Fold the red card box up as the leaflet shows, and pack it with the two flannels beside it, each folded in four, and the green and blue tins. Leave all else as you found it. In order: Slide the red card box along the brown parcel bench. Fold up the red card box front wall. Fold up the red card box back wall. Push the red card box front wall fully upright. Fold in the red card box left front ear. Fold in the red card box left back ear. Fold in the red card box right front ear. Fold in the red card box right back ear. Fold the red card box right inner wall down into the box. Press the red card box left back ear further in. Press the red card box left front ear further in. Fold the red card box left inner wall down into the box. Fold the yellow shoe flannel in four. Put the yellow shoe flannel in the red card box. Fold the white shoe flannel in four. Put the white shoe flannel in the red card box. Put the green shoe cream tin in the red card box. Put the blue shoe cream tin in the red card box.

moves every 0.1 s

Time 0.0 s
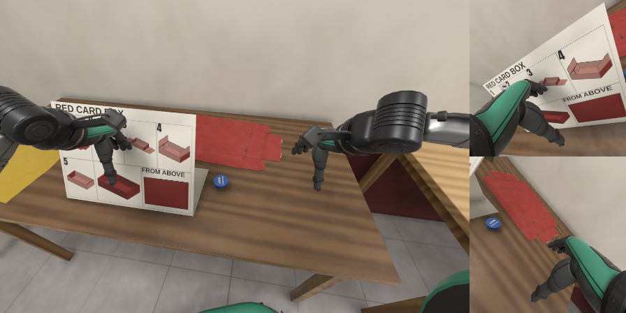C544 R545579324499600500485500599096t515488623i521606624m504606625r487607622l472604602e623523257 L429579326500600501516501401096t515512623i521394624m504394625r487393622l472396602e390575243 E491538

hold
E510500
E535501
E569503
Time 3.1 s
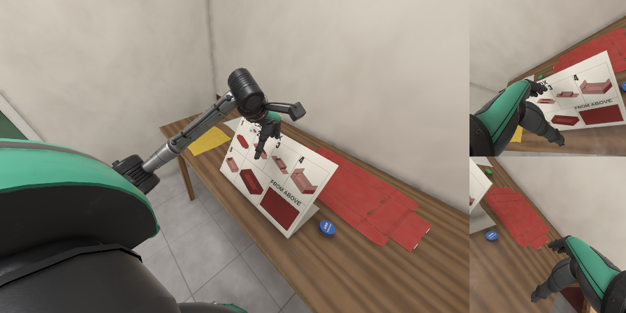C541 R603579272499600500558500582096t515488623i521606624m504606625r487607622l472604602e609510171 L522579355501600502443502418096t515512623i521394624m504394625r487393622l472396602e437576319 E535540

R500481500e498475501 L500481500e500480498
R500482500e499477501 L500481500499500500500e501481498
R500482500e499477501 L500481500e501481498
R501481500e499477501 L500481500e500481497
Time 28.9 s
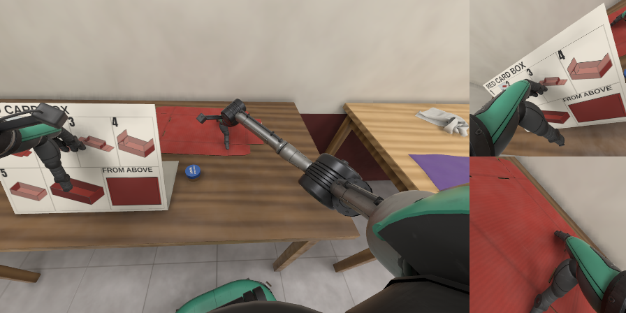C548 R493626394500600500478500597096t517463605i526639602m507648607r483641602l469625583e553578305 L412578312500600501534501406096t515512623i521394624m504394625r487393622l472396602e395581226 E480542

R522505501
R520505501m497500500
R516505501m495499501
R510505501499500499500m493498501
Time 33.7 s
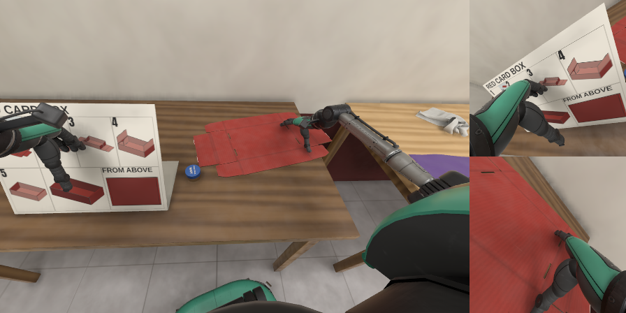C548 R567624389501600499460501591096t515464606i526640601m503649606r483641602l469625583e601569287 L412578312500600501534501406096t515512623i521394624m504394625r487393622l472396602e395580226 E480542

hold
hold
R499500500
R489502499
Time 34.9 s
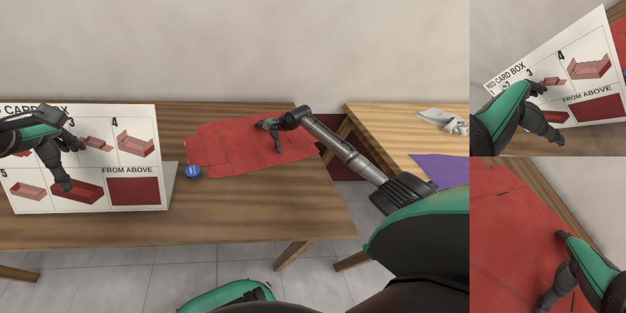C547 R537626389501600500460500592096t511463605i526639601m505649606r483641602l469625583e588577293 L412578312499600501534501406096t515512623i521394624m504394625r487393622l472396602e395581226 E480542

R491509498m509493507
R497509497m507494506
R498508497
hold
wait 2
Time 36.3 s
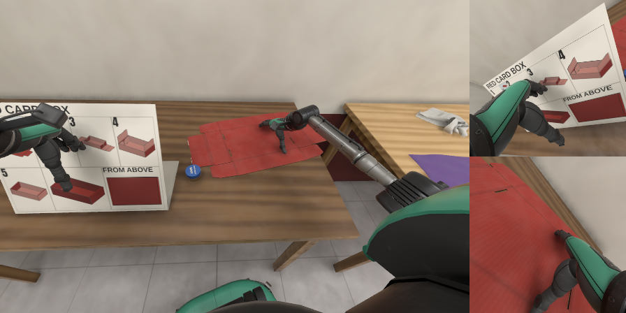C547 R545626389501600500460500591096t517463605i526639601m504651604r483641602l469625583e591575291 L412578312500600501534501406096t515512623i521394624m504394625r487393622l472396602e395581226 E480542

R520508497m488488509
R518508495m492488510
R516508493
R513508491m510500502
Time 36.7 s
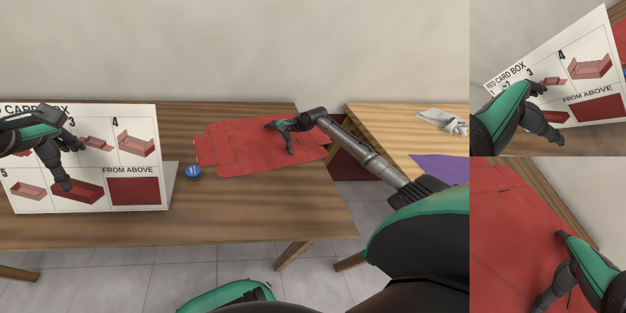C547 R551626387501600501459500591096t516463605i526639601m496648606r483641602l469625583e595574289 L412578312500600501534501406096t515512623i521394624m504394625r487393622l472396602e395581226 E480542

R511509490m513499502
R508508488m513497504
R506508486m513492507
R506507484m510488511
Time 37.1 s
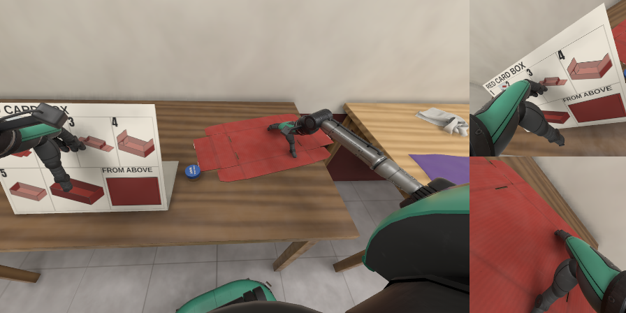C548 R553626384501600500460501592096t515463605i526639601m509652603r483641602l469625583e599573286 L412578312500600501534501406096t515512623i521394624m504394625r487393622l472396602e395581226 E480542

R506508483m504486512
R505508482
R505508482
R505509482
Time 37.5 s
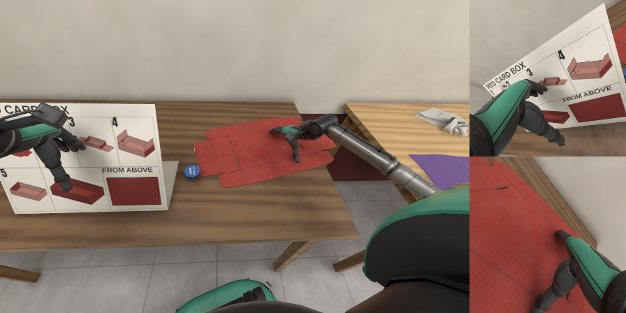C547 R555626378501600501460499592096t515463605i526639601m512649606r483641602l469625583e604570281 L412578312500600501534501406096t515512623i521394624m504394625r487393622l472396602e395581226 E480542

R504509482
R504509481
R503509482
R502508483
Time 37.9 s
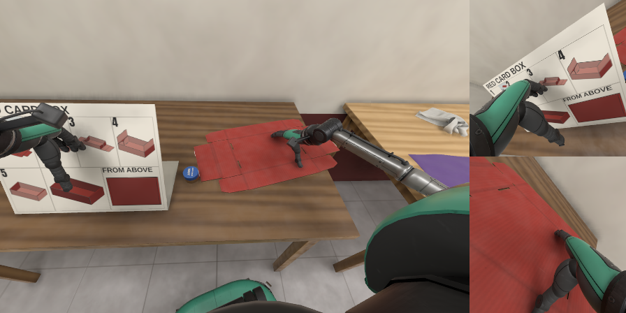C547 R555626371501600501460499592096t514463605i526639601m511649607r483641602l469625583e608567277 L412578312500600501534501406096t515512623i521394624m504394625r487393622l472396602e395581226 E480542

R502508486
hold
hold
hold
R503508496
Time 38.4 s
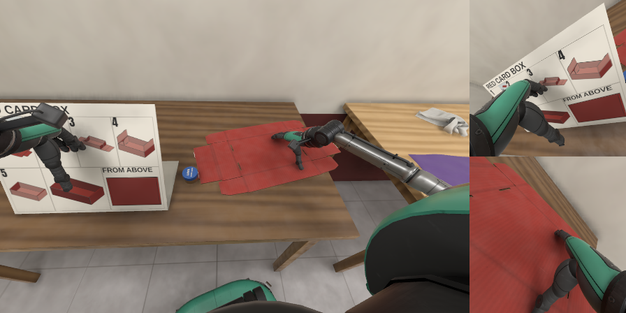C548 R556626369501600501460499592096t514463605i526639601m511649607r483641602l469625583e610566276 L412578312500600501534501406096t515512623i521394624m504394625r487393622l472396602e395581226 E480542

R505508496
R507507497
R509507497
R510507498
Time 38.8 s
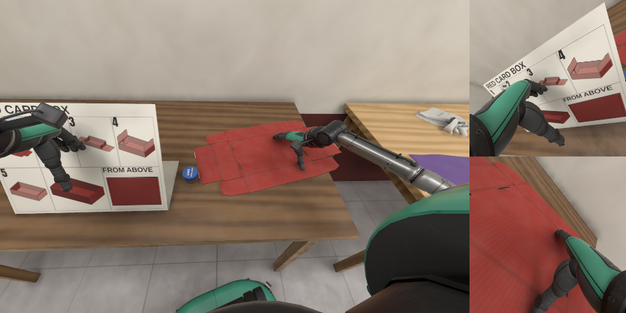C548 R558626369501600501460499592096t516463605i526639601m514648607r483641602l469625583e611564275 L412578312500600501534501406096t515512623i521394624m504394625r487393622l472396602e395581226 E480542

R511507498
R512507499
R513507499
R513507499
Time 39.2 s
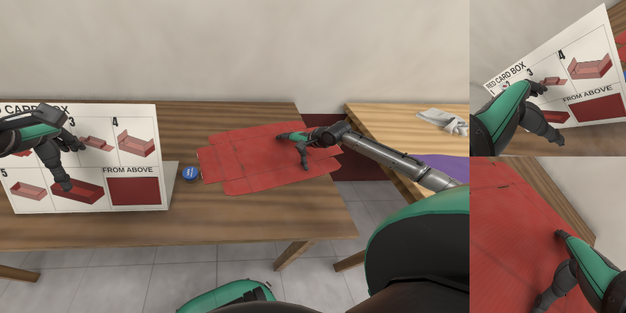C547 R561626369501600501460499591096t516463605i527639601m515648607r483641602l469625583e613562275 L412578312500600501534501406096t515512623i521394624m504394625r487393622l472396602e395581226 E480542

R512507499
R511507499
R510506499
R508506499
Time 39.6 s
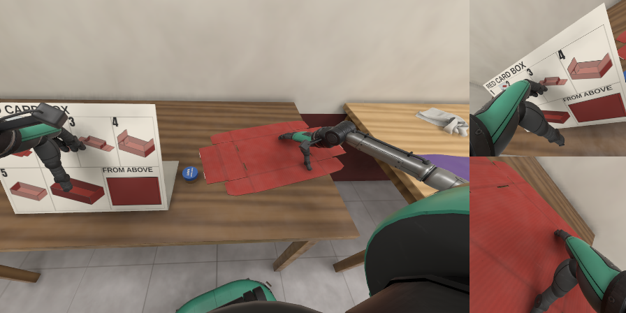C547 R564626369501600501460499591096t516463605i527639601m515648607r483641602l469625583e614561274 L412578312500600501534501406096t515512623i521394624m504394625r487393622l472396602e395581226 E480542

Rm487500500
hold
Rm487500501
Rm487496503
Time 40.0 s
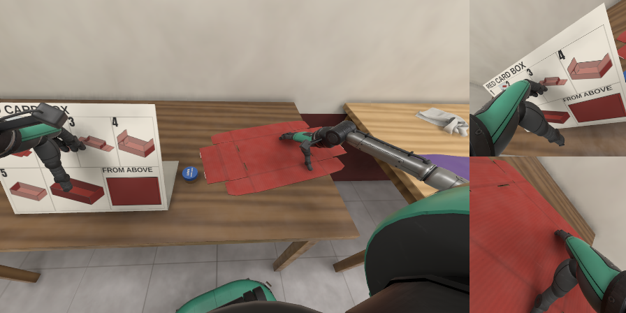C548 R564626369501600500460500591096t516463605i526639601m505651604r483641602l469625583e614560274 L412578312500600501534501406096t515512623i521394624m504394625r487393622l472396602e395581226 E480542

R504505498499500500500m488493506
R507505494m492490509
R509505490
R510505487
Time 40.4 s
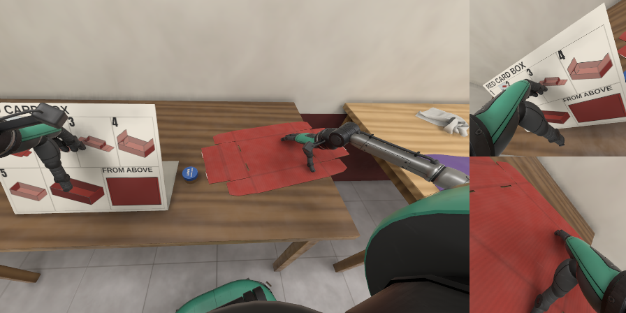C548 R566626366501600500459500591096t515463605i526639601m494649606r482641602l469625583e615558273 L412578312500600501534501406096t515512623i521394624m504394625r487393622l472396602e395581226 E480542

R511506485
R511506484
R511506483
R510505484
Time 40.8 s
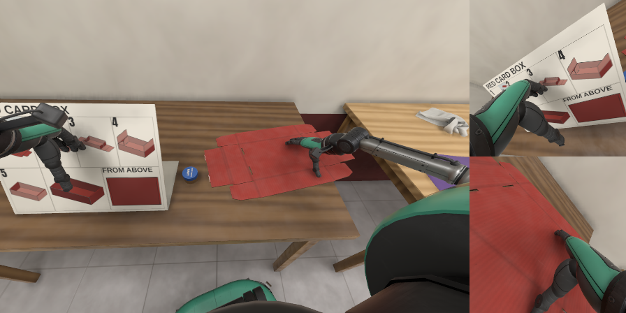C548 R570626361501600501460500592096t515463605i526639601m494649606r482641602l469625583e619551270 L412578312500600501534501406096t515512623i521394624m504394625r487393622l472396602e395581226 E480542

R510505485
R509506487
R507506490
R504506493
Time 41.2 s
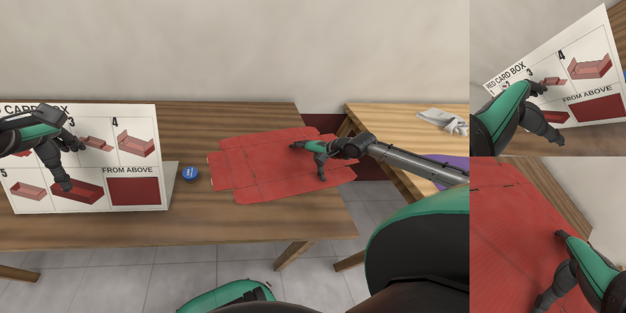C548 R573626357501600501460500592096t515463605i526639601m494649606r482641602l469625583e620552264 L412578312500600501534501406096t515512623i521394624m504394625r487393622l472396602e395581226 E480542

hold
hold
hold
R503505494
R503505490
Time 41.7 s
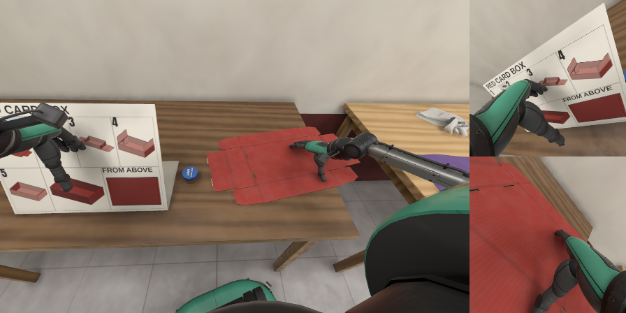C548 R573626356501600501460500592096t515463605i526639601m494649606r482641602l469625583e620553263 L412578312500600501534501406096t515512623i521394624m504394625r487393622l472396602e395581226 E480542

R502505487498499500500
R502505486
R502505485
R502505483499499500500
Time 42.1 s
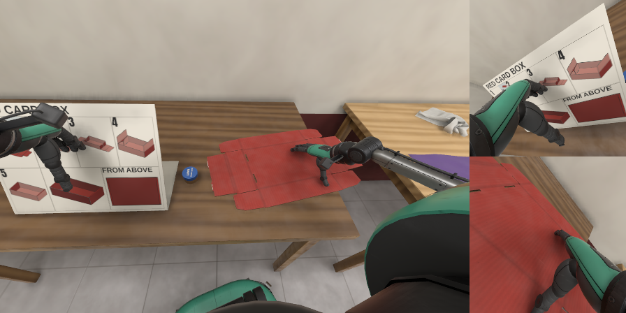C548 R573626352501600501459500591096t515463605i526639601m493649606r482641602l469625583e620555257 L412578312500600501534501406096t515512623i521394624m504394625r487393622l472396602e395581226 E480542

R502505482
R503505482498499500500
R503505482
R502505482498499500500
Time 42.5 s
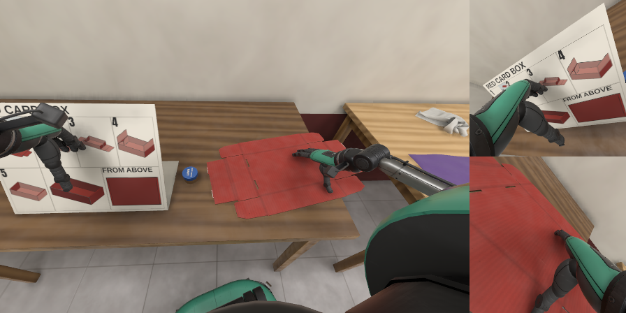C548 R574626346501600501459500591096t515463605i526639601m493649606r482640602l469625583e620558249 L412578312500600501534501406096t515512623i521394624m504394625r487393622l472396602e395581226 E480542

R502505482
R502505483
R502505484498499500500
R502505485
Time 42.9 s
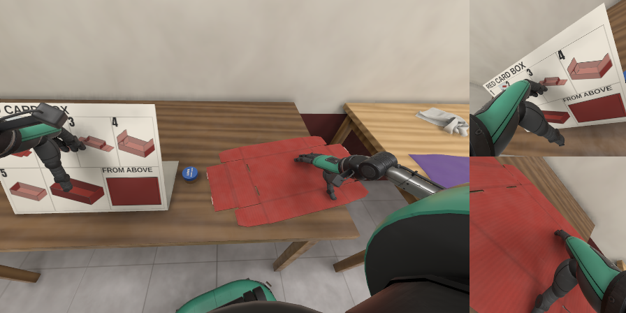C548 R574626339501600501458500591096t515463605i526639601m493649606r482640602l469625583e620559242 L412578312500600501534501406096t515512623i521394624m504394625r487393622l472396602e395581226 E480542

R502505486
R502505488
R502505492
hold
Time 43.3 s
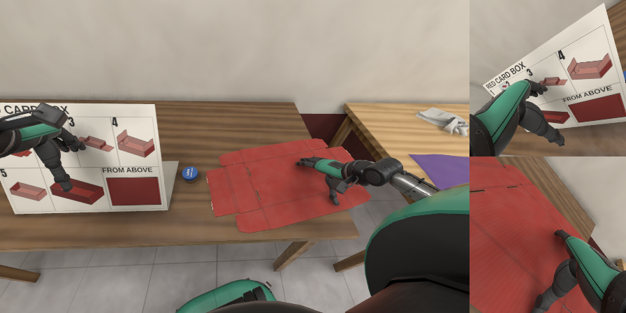C548 R575626335501600501458500591096t515463605i526639601m493649606r482640602l469625583e619559238 L412578312500600501534501406096t515512623i521394624m504394625r487393622l472396602e395581226 E480542

hold
R501505497
R500505494499499500500
R499504490
R498504487
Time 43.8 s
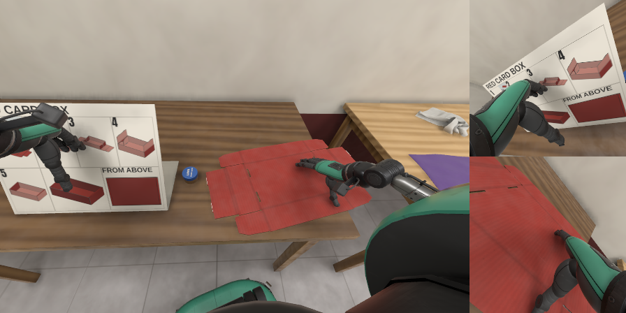C548 R574626333501600501457500590096t514463605i526639601m493648606r482640602l469625583e619559236 L412578312500600501534501406096t515512623i521394624m504394625r487393622l472396602e395581226 E480542

R498505485
R497505484
R496504483
R496504483
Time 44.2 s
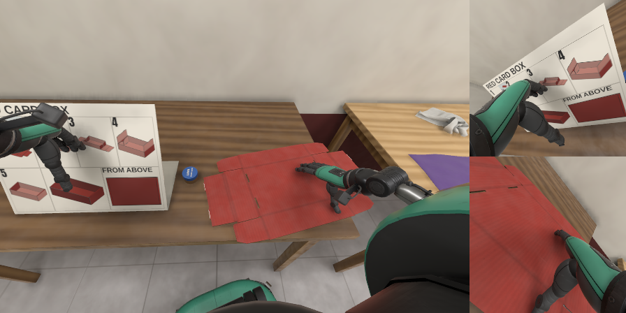C548 R573626327501600501457500590096t514463605i526639601m493648607r482640602l469625583e618559231 L412578312500600501534501406096t515512623i521394624m504394625r487393622l472396602e395581226 E480542

R496505483
R497505484
R497504485
R498504486
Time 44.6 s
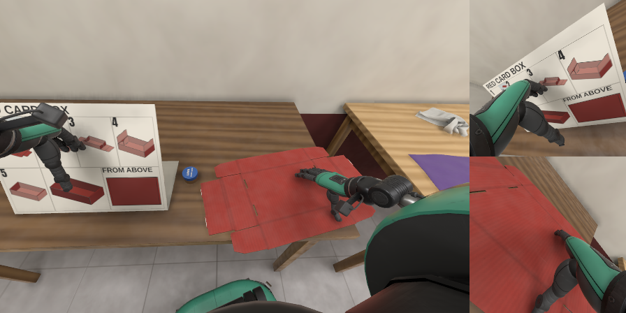C548 R571626321501600501457500590096t514463605i526639601m493648607r482640602l469625583e616559225 L412578312500600501534501406096t515512623i521394624m504394625r487393622l472396602e395581226 E480542

R498504488
R499504492
hold
hold
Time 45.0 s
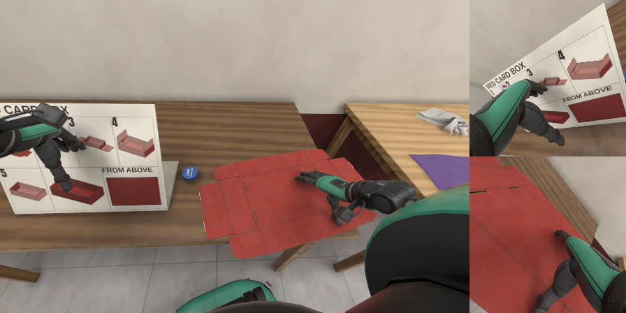C548 R570626318501600501457500590096t514463605i526639601m493648607r482640602l469625583e615558222 L412578312500600501534501406096t515512623i521394624m504394625r487393622l472396602e395581226 E480542

R501489498498499500500e497503497
R500474500498497500500e493510493
R498466509499491500500m513503497e495515505
R495465517499486500500m512506494r501500500e501515521
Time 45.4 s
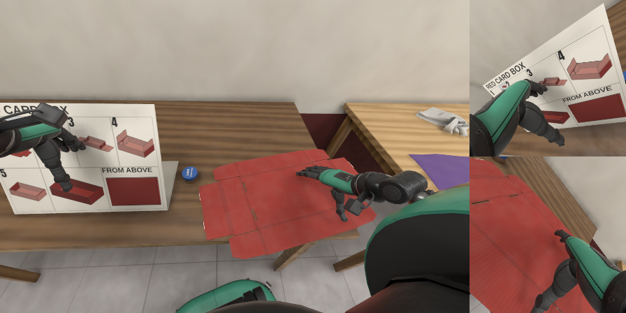C548 R570617319501600499451501587096t515464606i526639601m498643612r482641602l469625583e613562221 L412577312500600501534501406096t515512623i521394624m504394625r487393622l472396602e395581226 E480542

R494474518499487500500m507505495e505508527
R497489511
R499498503
hold
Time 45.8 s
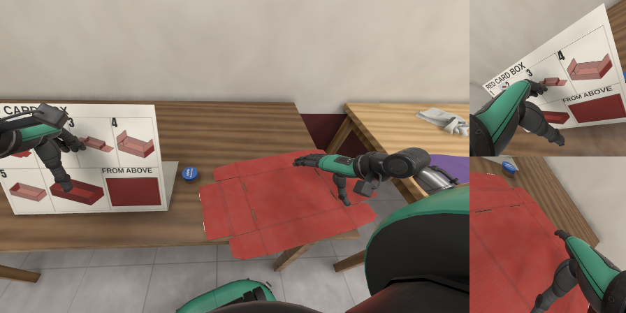C548 R568611324501600498442502581096t515464606i526639601m505648607r483641602l469625583e615564228 L412578312500600501534501406096t515512623i521394624m504394625r487393622l472396602e395581226 E480542

hold
R500500501
R499500502 B498499500
R498500503 B497499500
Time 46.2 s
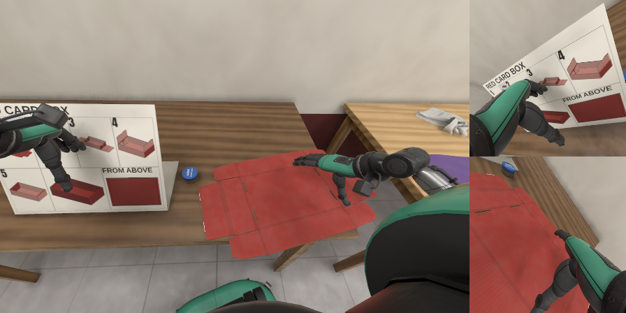C548 R568611324501600499442502581096t515464606i526639601m505648607r483641602l469625583e615564229 L412578312500600501534501406096t515512623i521394624m504394625r487393622l472396602e395581226 E480542

R497500503 B495498500
R496499504 B494498500
R495499506 B492497500
R494500507 B491497500
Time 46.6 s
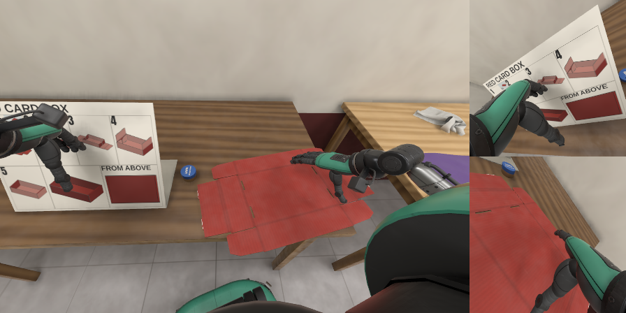C548 R566610326501600498442502581096t515464606i526639601m505648607r483641602l469625583e616565232 L412578312500600501534501406096t515512623i521394624m504394625r487393622l472396602e395581226 E480542

R493500508 B489496500
R492500509 B488495500
R491500509 B488495500
R491500510 B487495500
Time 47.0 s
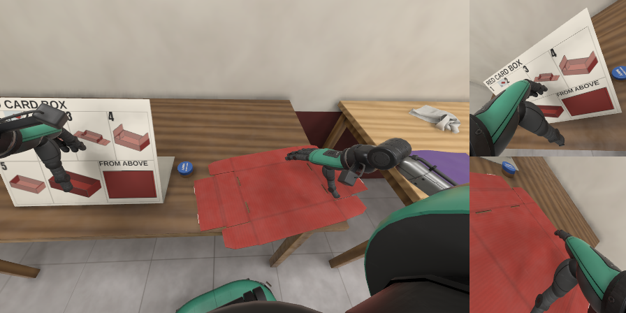C547 R563611330501600498442502581096t515464606i526639601m505648607r483641602l469625583e617564238 L412578312500600501534501406096t515512623i521394624m504394625r487393622l472396602e395581226 E480542

R490500511 B486495500
R490499511 B485495500
R490499512 B485495500
R490500512 B485494500
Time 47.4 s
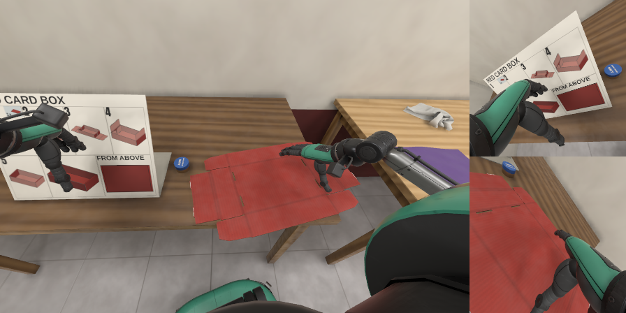C548 R558611335501600498442502581096t515464606i526639601m505648607r483641602l469625583e618564246 L412578312500600501534501406096t515512623i521394624m504394625r487393622l472396602e395581226 E480542

R490500512 B485494500
R490500512e503491520 B484494500
R489500512e502490521 B484494500
R490499511 B485494500
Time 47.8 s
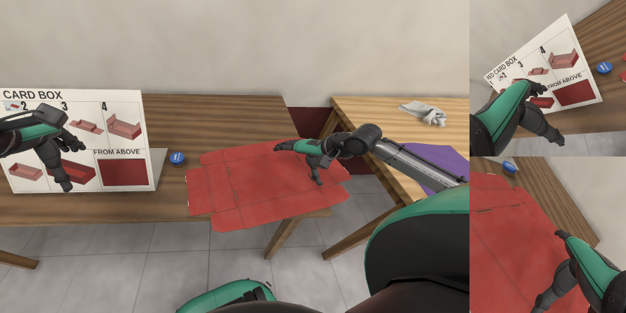C548 R554611341501600498442502581096t515464606i526639601m505648607r483641602l469625583e619560255 L412578312500600501534501406096t515512623i521394624m504394625r487393622l472396602e395581226 E480542

R491499511 B486495500
R491501511 B487495500
R491500510 B487495500
R492500509 B488496500
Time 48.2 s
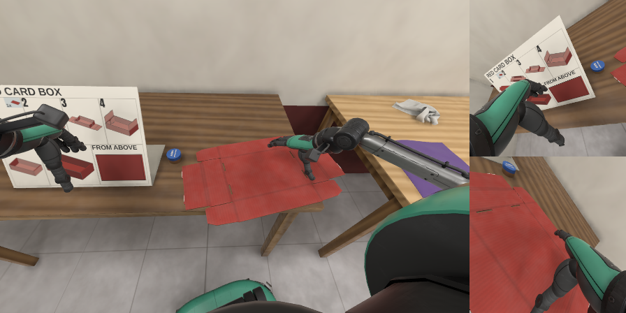C547 R550611345501600498442502581096t515464606i526639601m505648607r483641602l469625583e619557262 L412578312500600501534501406096t515512623i521394624m504394625r487393622l472396602e395581225 E480542

R493500508 B489496500
R493499507 B490496500
R494500507e500489512 B492497500
R496500506 B493498500
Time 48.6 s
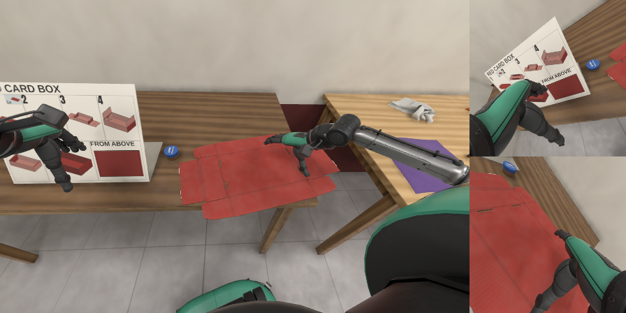C547 R547611349501600498442502581096t515464606i526639601m505648607r483641602l469625583e618552269 L412578312499600501534501406096t515512623i521394624m504394625r487393622l472396602e395581226 E480542

R496499504 B495498500
R497499503 B496498500
R499500502
R500500502
